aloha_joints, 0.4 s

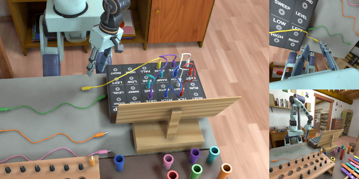R joints 8 18 39 123 -33 54 12, 388 95 112, 4 -27 -96, 64 -73 23, 44. Torso joints 264. Base. Camera 1192 105 933, -64 11 -76, 11 99 5
[0.143, 0.322, 0.680, 2.144, -0.580, 0.937, 0.212, 0.32, 0.264, 0.000, 0.000, 0.000]

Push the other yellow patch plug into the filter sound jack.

[0.055, 0.570, 0.651, 1.982, -0.733, 1.220, -0.097, 0.32, 0.264, 0.000, 0.000, 0.000]
